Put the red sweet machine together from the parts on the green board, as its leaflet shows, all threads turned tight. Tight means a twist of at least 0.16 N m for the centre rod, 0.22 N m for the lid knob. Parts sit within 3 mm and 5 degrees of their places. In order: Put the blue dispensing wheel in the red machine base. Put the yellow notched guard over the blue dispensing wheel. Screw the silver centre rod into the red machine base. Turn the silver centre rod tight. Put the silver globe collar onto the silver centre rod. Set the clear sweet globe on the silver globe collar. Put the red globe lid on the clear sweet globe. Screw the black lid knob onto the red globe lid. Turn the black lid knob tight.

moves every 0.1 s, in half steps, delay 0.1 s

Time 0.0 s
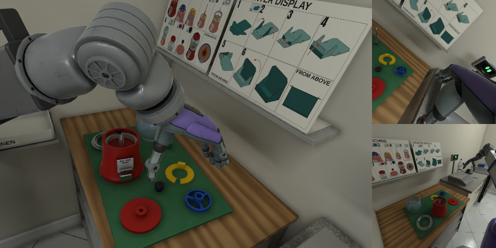C531 R510564327500600500584500554093t515490622i521603619m504605623r487605619l472601598e467524316

hold
R500494500
R500480500e502482500
R498464500e500466500
R498450500e500452500
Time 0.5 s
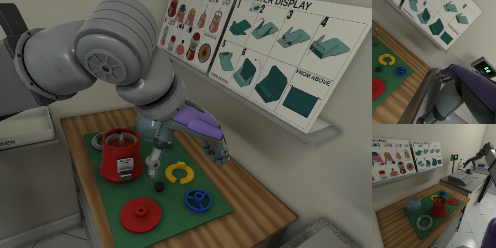C531 R510560327500600500584500554093t515490622i521603619m504605623r487605619l472601598e468521316

R498446500e500448500
R500448502e500448500
R500452502e500452502
R498456500e500458500
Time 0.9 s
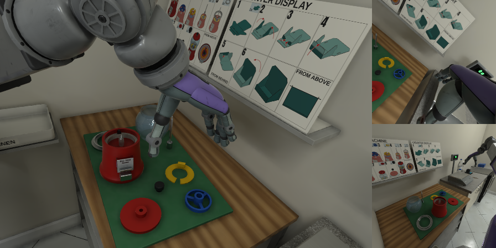C531 R510550327500600500584500554093t515490622i521603619m504605623r487605619l472601598e468510316

R498466500e498466498
Re498482500
hold
hold
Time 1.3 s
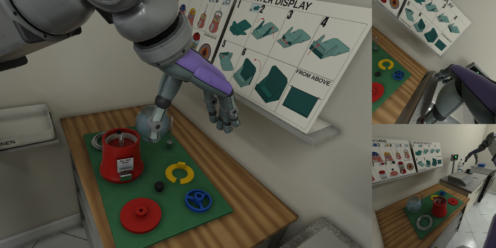C531 R510546327500600500584500554093t515490622i521603619m504605623r487605619l472601598e467506316

hold
hold
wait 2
Ri501500500r500493502l500499501
Ri502500500m501500500r500469502l501484506
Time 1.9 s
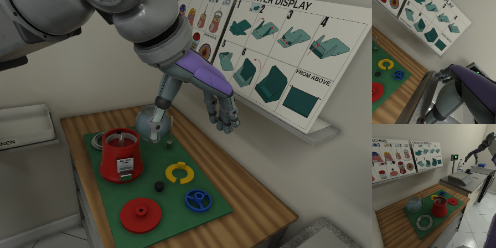C531 R510546327500600500584500554093t515490622i521603619m504605623r487604620l472601599e467506316

Rm502500500r502439484l505455503
Rm502500500r503437461l508440484
Ri501500500r501459458l508452470
Rr501486476l505475473
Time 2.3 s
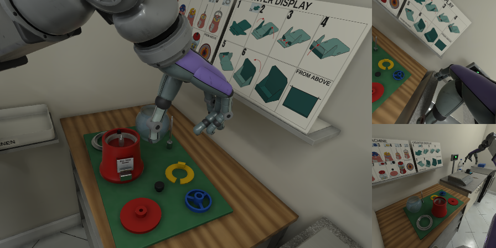C531 R510546327500600500584500554093t515490622i523603619m506605623r489534589l479541589e467506316

Rl503491483
Rr501499497
R502508508500502500500t500504500i500497501m500497500r501499496l502499495
R507528522500506500500t500507500i500494502m500493500
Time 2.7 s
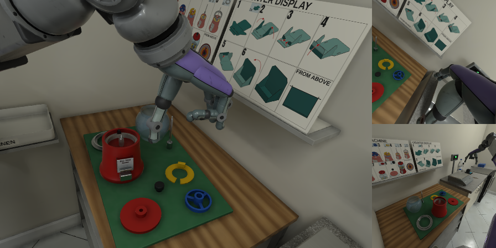C531 R510546327500600500585500553093t515491622i524603619m506605623r491531580l481532572e468507317

R512552539500514500500t500510500i500492503m500490500r500500498l501500499
R517570553500528500500t500510500i500492502m500489500
R520582563500540500500t500511500i500491502m500489500
R522590567500548498500t500511500i500490501m500489500
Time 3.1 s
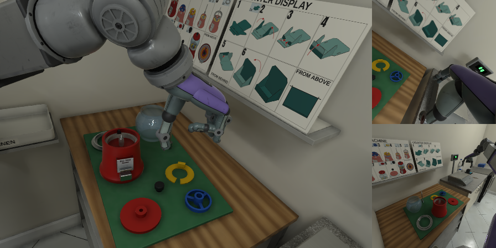C531 R514560337499600500593501537074t515503622i524593622m506592623r491531579l482532571e467518329

R524592569500552498500t500510500i500491501m500489500
R524592571500552498500t500508500i500494500m500495500
R522592571498550498500i500494500m500495500
R522590571498552498500t500498500i500497500r500500499
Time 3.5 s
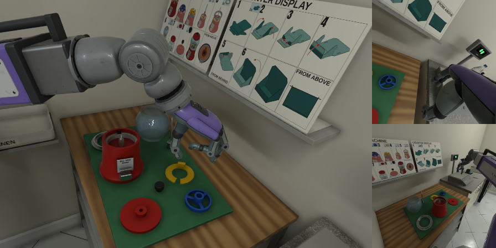C531 R519579351499600500600501502053t515514622i524583623m506582623r491531579l482532571e467534348

R524590569500554498500t501512498i499490500m500489498r500499496l501500498
R524594571500554498500t500497500i500499500m500499500r500500499l501500500
R524594569500554500500t499500500l500500501
R524594567500552500500r500500501
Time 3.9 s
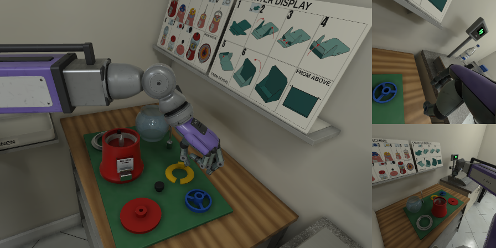C531 R524598365500600500594501465048t515515622i524579623m506578623r491531578l482532570e472550368

R522588561500548498500
R520582557498544498500
R517572553500542500500
R517566547500538500500
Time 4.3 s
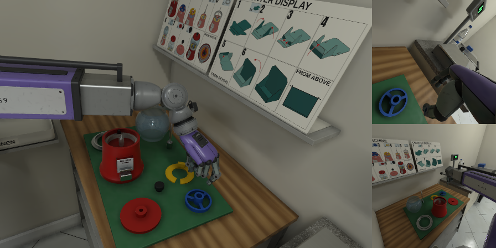C531 R528616377500600500578500437050t515515622i524580623m506580623r491531578l482532571e480564385

R515562543500534500500
R512562539500532500500
R510560531500526500500
R507554522500516500500
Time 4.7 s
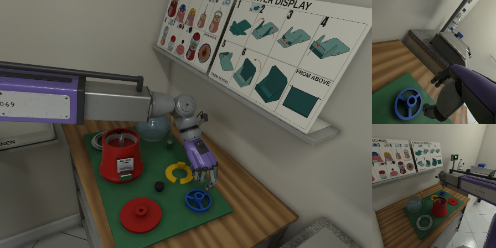C531 R531629385500600500561500421050t515515622i524580623m506580623r491531578l482532571e487575397

R503540510500508500500
R500520502
hold
hold
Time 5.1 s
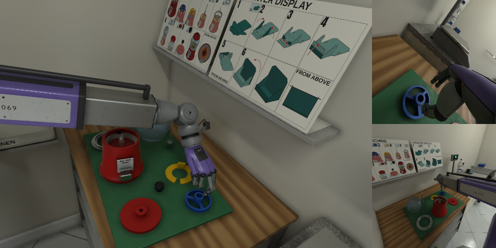C531 R532634387500600499559499419050t515515622i524580623m506580623r491531578l482532571e489580399

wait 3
R500496498
hold
R498496498
hold
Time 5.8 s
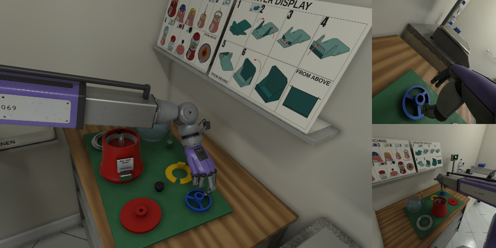C531 R532634386500600500559500419050t515515622i524580623m506580623r491531578l482532571e489580399

hold
hold
R500516500
R502536502502502500500
R502554502
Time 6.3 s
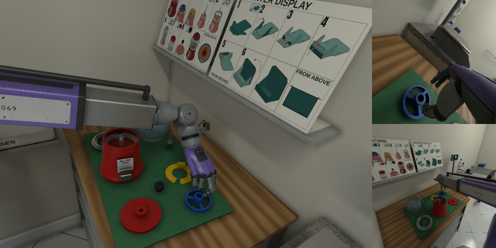C531 R532637387500600500558500419050t515515622i524580623m506580623r491531578l482532571e489583399

R502560500
R500550500
R498536500
R498518500
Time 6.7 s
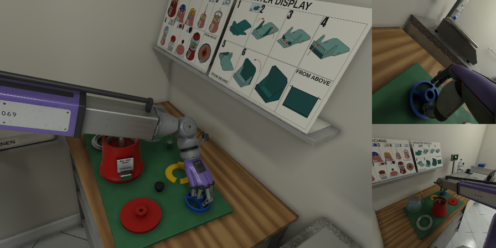C531 R532648387500600500558500418050t515515622i524580623m506580623r491531578l482532571e490592399

hold
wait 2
Rt500504500i500496500m500496500
R500498498t500506500i500495500m500495500
Ri500495500m500495500
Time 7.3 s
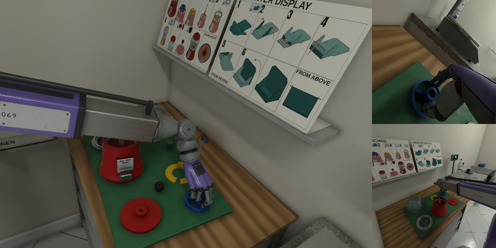C531 R532649387500600500558500419046t515516622i524578623m506578623r491531578l482532571e490592399

Ri500495500m500495500
Ri500495500m500495500
Rt500502500i500495500m500495500
Rt500504500i500495500m500495500
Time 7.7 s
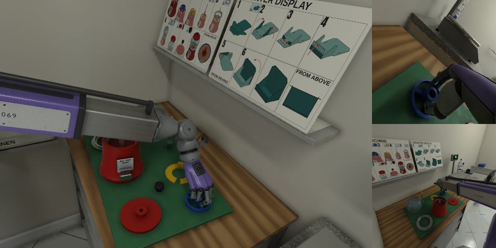C531 R532649387500600500558500419036t515521622i524572623m506571623r491531578l482532571e490592399

Rt500505500i500495500m500495500
Rt500505500i500495500m500495500
Rt500499500i500495500m500495500
Ri500495500m500499500
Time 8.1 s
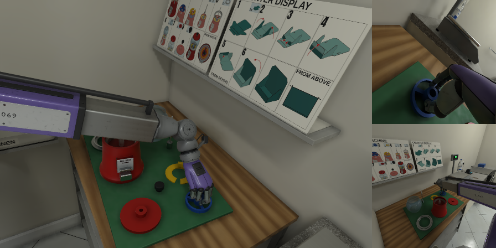C531 R532649387500600500558500419027t515524622i524566623m506566623r491531578l482532571e490592399

Rt501506499i500498500m500497499
Rt502517496i499496499m500495498r500499496l501500497
Rt502524493i499493498m500491496l502499496
R498490498t501518495i499493498m500492497r500499496
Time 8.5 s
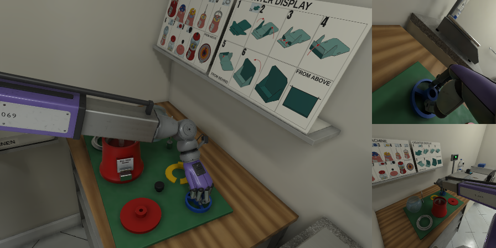C531 R532649387500600500558500419024t515525622i524565623m506565623r492531577l482532569e490592399

R498474500t501517495i499491498m500490496r500499496l502500496
R486456505498502500500t501517495m499489496r500499496l502500496
R469440514498506502500t501518494i498491498r500499496l501499496
R447430521500510500500i498491498r500499496l501499496
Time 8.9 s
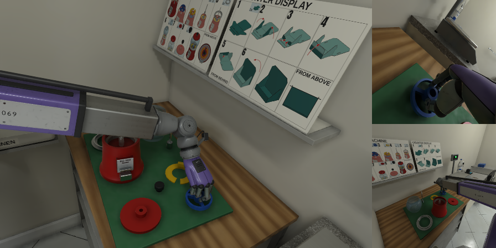C531 R531643388500600500557500418023t515526622i524564623m506565623r492530573l483531564e488586401

R432430528500512500500t502521493i498490497m500488495r500499496l500499496
R422430533500514500500t502523492i498488497m500487495r500499496
R420428537500514502500r500499496l500500498
R416426537500516502500r500500496l501501498
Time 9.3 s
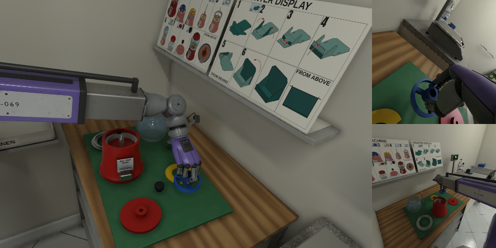C531 R517629394500600500550499413023t515526622i524564623m506564623r492528568l483530559e475573407

R414426537500516502500
R412428538500516502500
R412434540500516502500r500500497
R406442542500516502500
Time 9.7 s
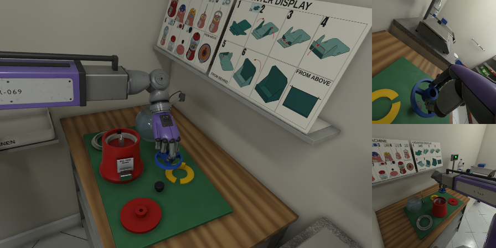C531 R499614402500600500540500408023t515526622i523564623m506564623r492528566l484531557e461561414

R403450544500518502500
R399462544500518502500
R395474547500518502500
R399484544500516502500
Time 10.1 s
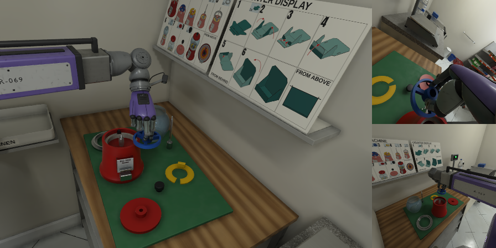C531 R479605411500600500529499404023t515526622i523564623m506564623r492528565l484531557e446555422

R408494540500516502500
R430510530500512502500
R459526519
R484526507502504502500
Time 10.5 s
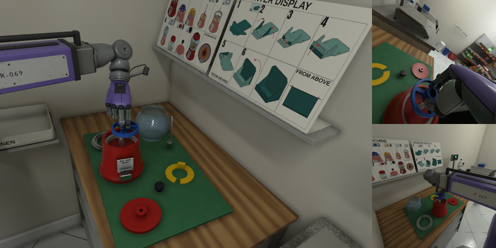C531 R462605418501600499520499402023t515526622i523564623m506564623r492528565l484531557e435556428

R496514500502502502500
hold
hold
Rt501523492
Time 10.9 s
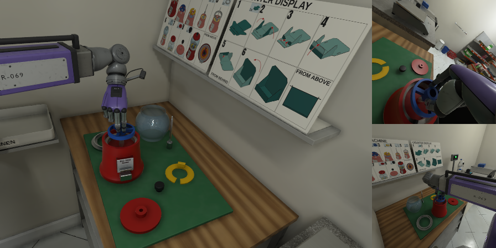C531 R461608419500600500519500402023t515526622i523564623m506564623r492528565l484531557e435558428

hold
hold
R500500498
hold
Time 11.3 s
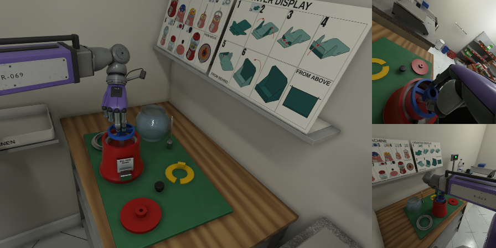C531 R461608419500600500519500402023t515526622i523564623m506564623r492528565l484531557e435558428

hold
hold
R500508498500498500500
R500518498500498502500
R498524500500498502500
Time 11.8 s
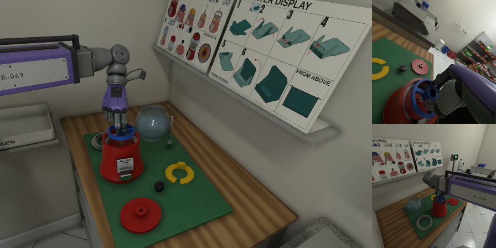C531 R461610419500600500519500402023t515526622i523564623m506564623r492528565l484531557e435559428

R500524500
R500530498
R500534496
R500532498
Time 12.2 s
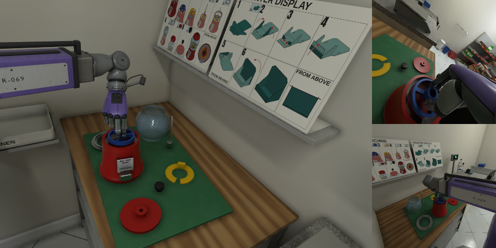C531 R461616419499600500520500402023t515526622i523564623m506564623r492528565l484531557e435565428

R500526498
R500520498
R500514498
R500506498
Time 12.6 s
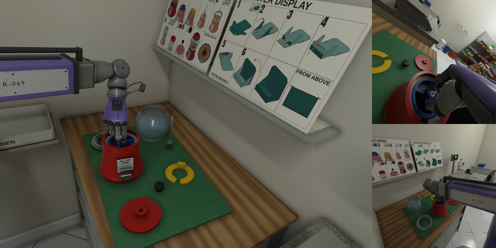C531 R461621419499600500520500402023t515526622i523564623m506564623r492528565l484531557e435569428

hold
R500500498
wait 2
Rt500512497i499494499m500493498r500500499
Rt499500500i500499500m499500500r500500501l501500500
Rt500499500i500501500m500501500r499500500l499500500
Rr500500499l499500500
Rt500500499i500501500m500501500r500500499l500500501
